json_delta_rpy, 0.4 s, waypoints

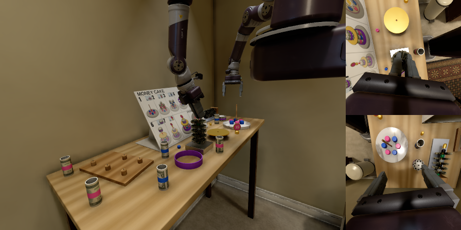R 405 -463 987, -3 24 -97, 99 16 1, 94. L 364 19 956, -15 -42 -90, -95 32 1, 14. Base. Camera 26 567 1097, 65 -73 -21, -76 -65 -7

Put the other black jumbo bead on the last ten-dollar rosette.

{"right": {"position": {"x": -0.2, "y": 0.0, "z": 0.1}}, "left": {"position": {"x": -0.4, "y": 0.3, "z": -6.3}, "rotation": {"roll": 0.0, "pitch": -0.1, "yaw": 0.0}, "grip": 0.12}, "base": {"forward": 0.1, "left": -0.1, "turn_left": 0.0}}
